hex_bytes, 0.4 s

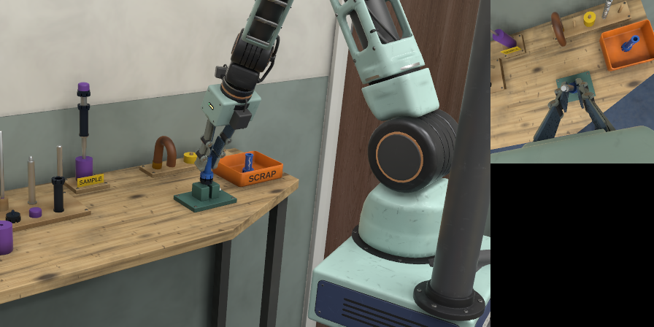R -41 528 1455, -26 91 33, 79 0 62, 19. Camera 624, 2 34 94, 100 -7 0

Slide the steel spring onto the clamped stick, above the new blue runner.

8148007D3800800800CAD
